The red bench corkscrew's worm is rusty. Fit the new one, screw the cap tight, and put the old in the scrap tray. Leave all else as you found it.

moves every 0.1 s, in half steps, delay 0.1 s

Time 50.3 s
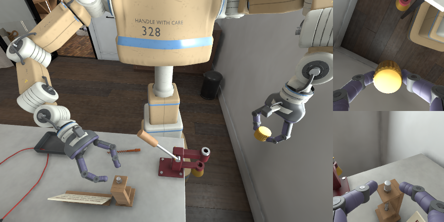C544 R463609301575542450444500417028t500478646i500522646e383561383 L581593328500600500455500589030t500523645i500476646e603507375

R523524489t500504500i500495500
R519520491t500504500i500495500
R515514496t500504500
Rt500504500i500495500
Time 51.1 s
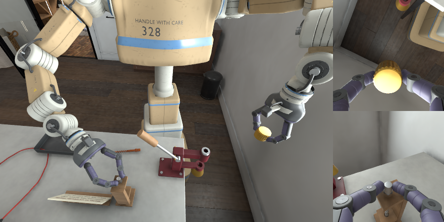C544 R467614298575542450444500417010t500486646i500512647e388564380 L581593328500600500455500589030t500523645i500476646e603507375

Rt500507497i500489495
Rt500511494i500482491
Rt500512494i500482491
R501488503t500513495i500482492
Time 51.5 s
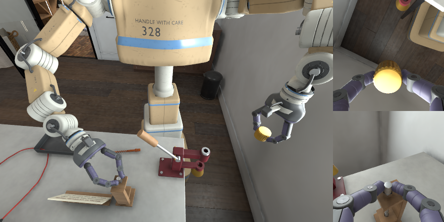C544 R467615298575543450444500417007t500488645i500511646e388564380 L581593327500600500455500589030t500523645i500476646e603507375

R501478503t500512495
R501462503
R499448502
R501434503
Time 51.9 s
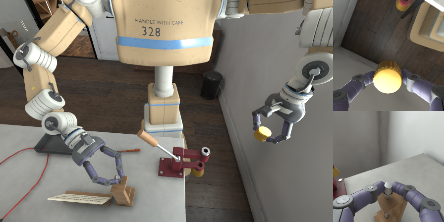C544 R467610298575542450444500417006t500488645i500511646e386562380 L581593327500600500455500590030t500523645i500476646e603507375

R501426503
R501420503
R501420503
R501420503e488464488
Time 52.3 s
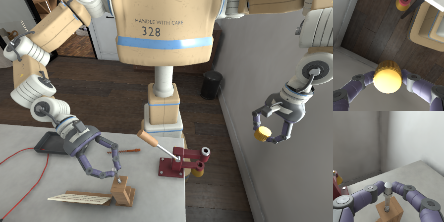C544 R467595298575543450444500417006t500488645i500511646e382556380 L581593327500600500455500589030t500523645i500476646e603507375

R503420504e489462486
R508426506
R518434508
R538448513
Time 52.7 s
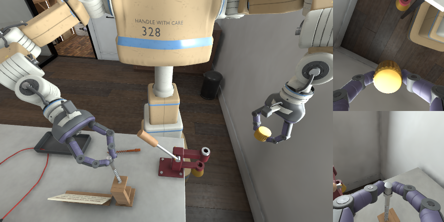C544 R468580299575543450444500417006t500488645i500511646e380549377 L581593327500600500455500589030t500523645i500476646e603507375

R561462520
R585480527
R600490531
R607496535
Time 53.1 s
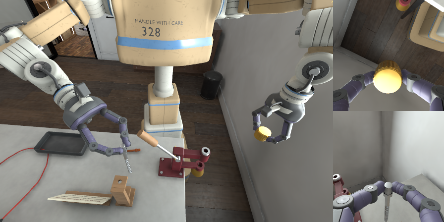C544 R481574302575543450444500417006t500488645i500511646e387552372 L581593327500600500455500590030t500523645i500476646e603507375

R608498538e569520462
R609500540e572518463
R607498541
R608498544
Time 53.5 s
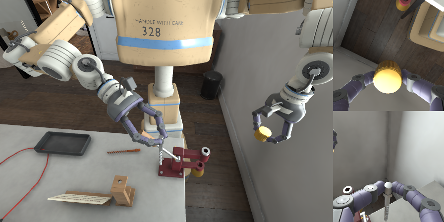C544 R504574309575543450445500417006t500488645i500511646e402556364 L582593327500600500455500590030t500523645i500476646e603507375

R605498545e595538485
R602500546e605556503
R598500546e609564518
R579500539e594556526
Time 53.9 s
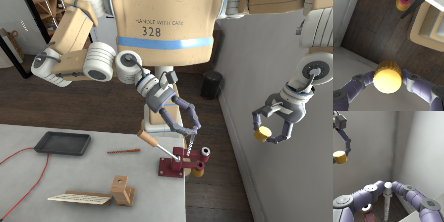C544 R525575318575543450445500417006t500488645i500511646e422565364 L582593327500600500455500590030t500523645i500476646e603507375

R563500534e573538523
R541500521
R521500512
hold
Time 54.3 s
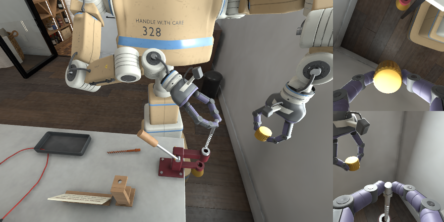C544 R537575323575543450444500417006t500488645i500511646e433570367 L582593328500600500455500589030t500523645i500476646e603507375

R500498504
hold
hold
hold
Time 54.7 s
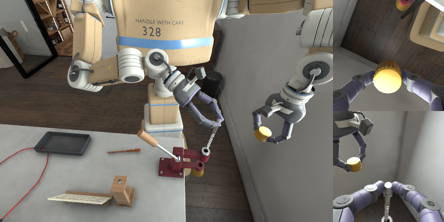C544 R538576324575543450444500417006t500488645i500511646e433571367 L582593328500600500455500590030t500523645i500476646e603507375

hold
R495496502
R493496501
hold
hold
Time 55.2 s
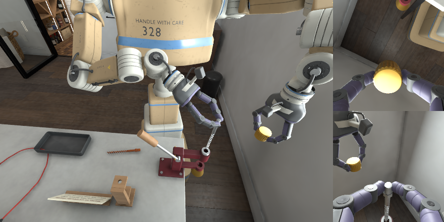C544 R538575323575543450444500417006t500488645i500511646e433571367 L582593328500600500455500589030t500523645i500476646e603507375

hold
R497500501500498500500t500511496i500484493
R497504501500494500500t500510496i500485494
R497514501500492500500t500509496i500486494
R497524501500492500500i500487494
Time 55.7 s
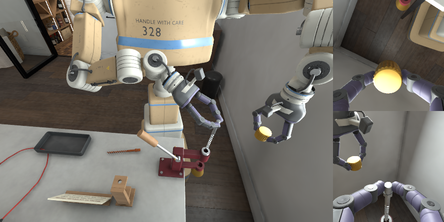C544 R538577323577543452447500415007t500488646i500511646e432571367 L582593328500600500455500590030t500523645i500476646e603507375

R497538501t500508497i500487495
R497548501i500488495
R498560504
R498572504e490522522
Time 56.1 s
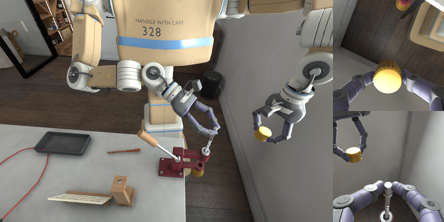C544 R538587323578543454449500414007t500488646i500511646e430575371 L582593328500600500455500590030t500523645i500476646e603507375

R496580503
R496576500498500499500
R496572503
R498564504t500508497
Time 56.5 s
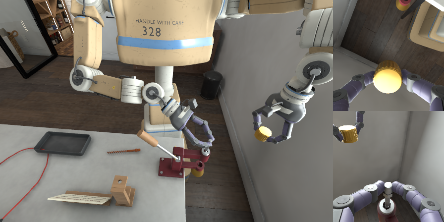C544 R538603323578543454449500414007t500488646i500511646e429579376 L582593328500600500455500589030t500523645i500476646e603507375

R498548504
R496534503
R496520503
R499510502
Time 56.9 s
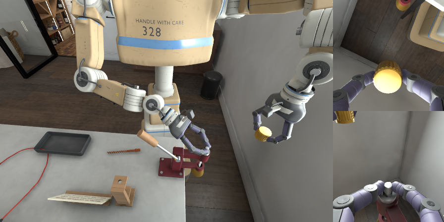C544 R538612323578542454449500414007t500488646i500511646e430582379 L582593328500600500455500589030t500523645i500476646e603507375

R499502502
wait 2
R499500502502500501500t500506498i500492497
R498500504503500504500t500502499i500497499 L496496503
Rt500499500i500501500 L490496502
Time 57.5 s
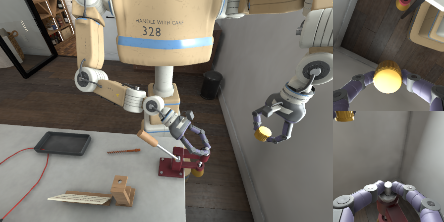C544 R538612323578542454449500414007t500487646i500511646e430581379 L582593328500600500455500590030t500523645i500476646e602507375

R496496503503500504500t500497500i500503500 L478498501
R494490504t500495500i500505500 L456502499
R488484507t500488500i500512500e487492490 L435506498500498500500
R474474519t500490500 L416508496
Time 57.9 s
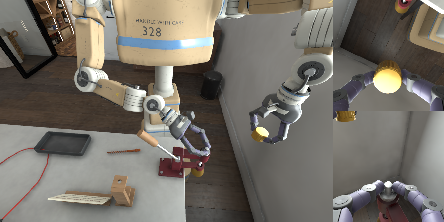C544 R537611323577545455449500414015t500483646i500515646e429581378 L576594327500600500455500589030t500523645i500476646e598508372

R460468530t500494500i500507500 L401508494500496500500
R444464544498502499500t500499500 L394510495
R432466554498504499500 L397512494497496501500
R424468564499504497500 L405512495497496501500
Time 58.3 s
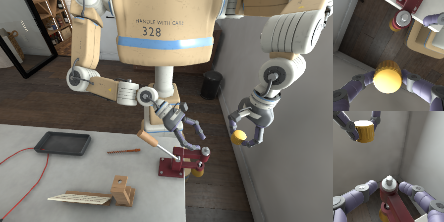C544 R528605330577544454448500414032t500475646i500524646e418582381 L557597325500600501453500588030t500523645i500476646e583511367

R420472571499504497500 L414516495500494500500
R427478565499504497500e425498542 L435522498500494500500
R438480557498504499500e436494536 L454528498500492500500
R459486540498504499500e456494528 L478530501499492502500
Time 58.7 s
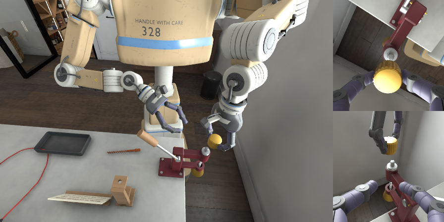C544 R513600343576543451446500416032t500475646i500524646e402582390 L541601324500600500450500586030t500523645i500476646e569517365

R473490529e472496522 L493528501499492502500
L504520502497494501500
R497496505 L503512504
R501498503 L503504504
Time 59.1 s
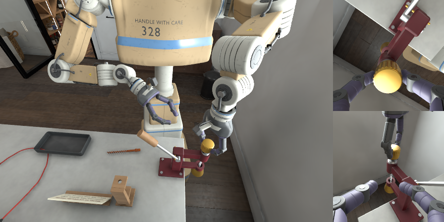C544 R508599347575543450445500417032t500475646i500524646e398582393 L538607323500600500446500584030t500523645i500476646e568522365

hold
hold
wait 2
R505498504
R507500503 L505496504
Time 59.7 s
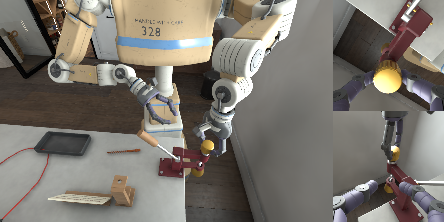C544 R507599347575543450445500417032t500475646i500524646e398582393 L538607323500600500446500584030t500523645i500476646e568522365

hold
hold
L502496505
hold
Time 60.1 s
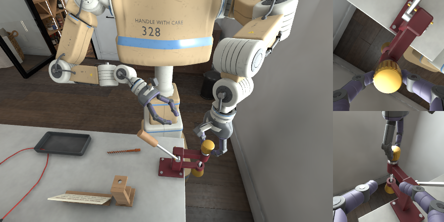C544 R508599348575543450445500417032t500475646i500524646e399582393 L539607323500600500445500584030t500523645i500476646e569522365

L502500505
L502504505
L502508505500502500500
L503508504500504500500
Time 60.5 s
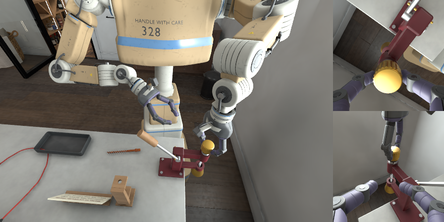C544 R508599347575543450445500417032t500475646i500524646e399582393 L539608323500600500446500584030t500523645i500476646e569522365

L501508503500504500500
L500504504500504500500
L502502505500516500500
L502498505500546500500
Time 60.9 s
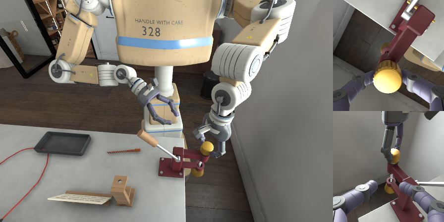C544 R508599347575543450445500417032t500475646i500524646e399582393 L539610323500600500448500586030t500523645i500476646e568523365

L502496505500578500500
L502496505500600500500
L502496505500610500500
L502496505500616500500
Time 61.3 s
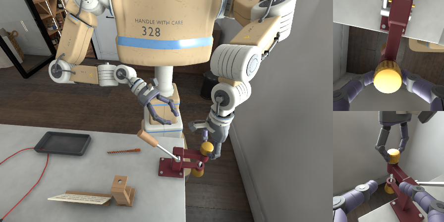C544 R508599347575543450445500417032t500475646i500524646e399582394 L539610323500600500502500600030t500523645i500476646e568521365

L502496505500618500500
L501496507500620500500
L501496507500618500500
L501496507501616498500
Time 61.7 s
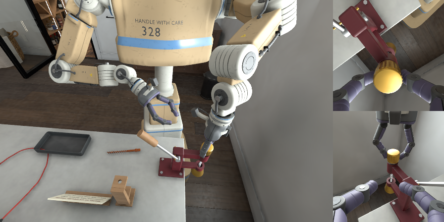C544 R508599347575543450445500417032t500475646i500524646e399582394 L539610323500600500575500566030t500523645i500476646e568517365

L501496507501618498500
L501496507500618500500e493498501
L503496508500618500500
L503496508500616500500e493506501
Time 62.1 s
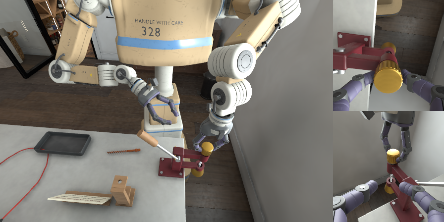C544 R508599347575543450445500417032t500475646i500524646e399582394 L539610323500600500600500490030t500523645i500476646e567515366

L503496508501618498500e494508499
L503496508501618498500
L504496506500618500500e498504499
L504496506500618500500e498506499
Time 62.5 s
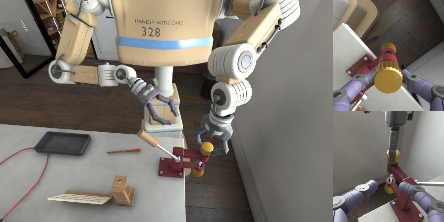C544 R508599347575543450445500417032t500475646i500524646e399583394 L539610323500600500560500420030t500524646i500476646e566515366

L506496507500616500500e496506500
L506494507501618498500e494504499
L506494507501616498500e494504499
L505496504498618499500e493502501
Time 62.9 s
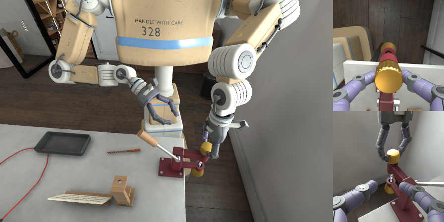C544 R508599347575543450445500417032t500475646i500524646e399582394 L538610323500600500482500402030t500524646i500477646e566515366

L505494504500616500500e498500499
L505494504500616500500e498502499
L505494504500618500500e496502500
R501496503 L505494504500618500500e498502499
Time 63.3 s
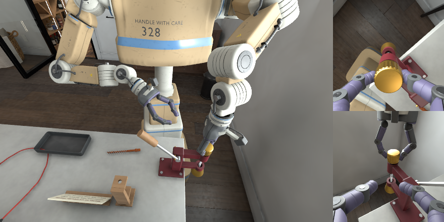C544 R508599347575542450445500417032t500475646i500524646e399582393 L539610323500600500416500446030t500524646i500477646e566515366

L505494504500618500500
L505494504498618499500e497500501
L505494504498618499500
L503494504500618500500
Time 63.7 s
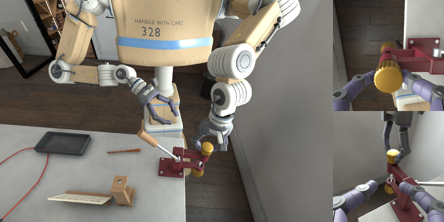C544 R508599347575543450444500417032t500475646i500524646e399583393 L539610323500600500403500524030t500524646i500477646e566514366

L503494504500616500500
L503494504500602500500
L503494504500580500500e493494501
L503494504500544500500
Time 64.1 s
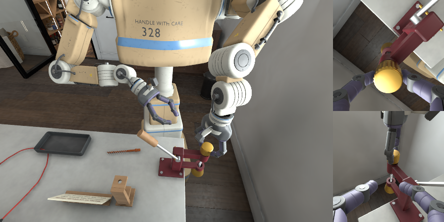C544 R508599347575543450445500417032t500475646i500524646e399583393 L539610323500600500447500585030t500524645i500477646e564511366

hold
hold
hold
Lt500480493i500530487
L503494504500496500500t500497499i500506499
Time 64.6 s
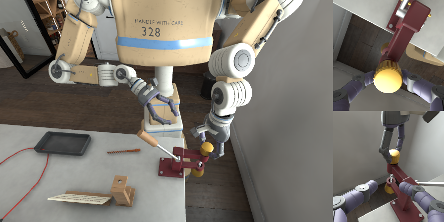C544 R508599347575543450445500417032t500475646i500524646e399583393 L539610323500600500458500591031t500524646i500477646e564511366

Lt500502500i500499500
L503494504500490500500t500504500i500497500
L503496504500462500500t500505500i500495500
L501498503500430500500t500505500i500494500
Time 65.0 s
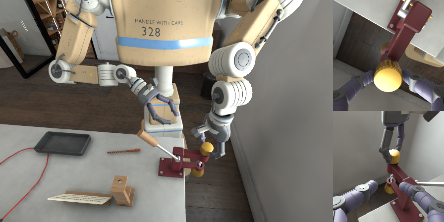C544 R508599348575542450445500417032t500475646i500524646e399582393 L539610323500600500448500585039t500528646i500473647e565511366

L501498503500404500500i500496500
L503498504500390500500
L503498504500386500500
L503498504500382500500
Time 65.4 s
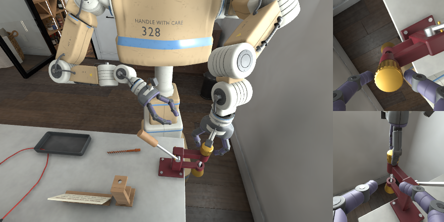C544 R508599347575543450445500417032t500475646i500524646e399582393 L539610323500600500404500528046t500532646i500469647e566516366

L501498503498384499500
L502498505500384500500
L500496504500382500500
L502496505500384500500
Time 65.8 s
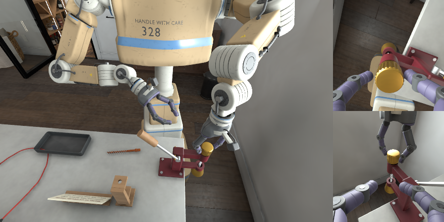C544 R508599348575543450445500417032t500475646i500524646e399582393 L539610323500600500414500449046t500532646i500469647e567520365

L502498505500382500500e497510501
L503498504500384500500
L501498503500382500500e492500498
L500498504500382500500e493498501
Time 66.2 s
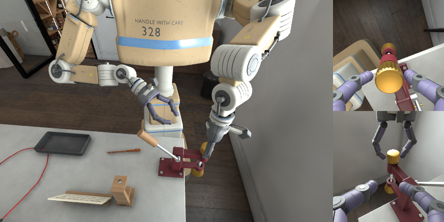C544 R508599348575543450445500417032t500475646i500524646e399582393 L539610323500600500479500402046t500532646i500469647e568522365

L500496504500382500500
L503498504500384500500e495506502
L503498504500382500500e494500499
L503496504500384500500e496498500
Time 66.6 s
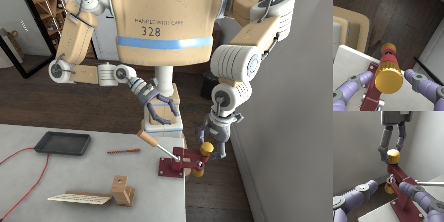C544 R508599347575543450445500417032t500475646i500524646e399582393 L539610323500600500558500419046t500532646i500469647e567522365

L502496505500384500500e496500500
L502498505500382500500e496502500
L500498504500382500500e493504501
L500498504500382500500e493502501
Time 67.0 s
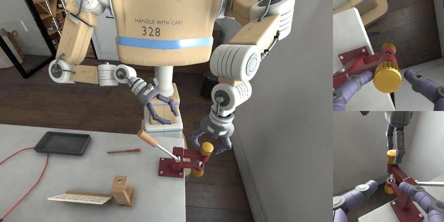C544 R508599348575543450445500417032t500475646i500524646e399582393 L539610323500600500599500487046t500532646i500469647e567522365

L503496504500382500500e495500497
L503496504500384500500e495500497
L503496504499384502500e500502500
L502500505500382500500e495506502
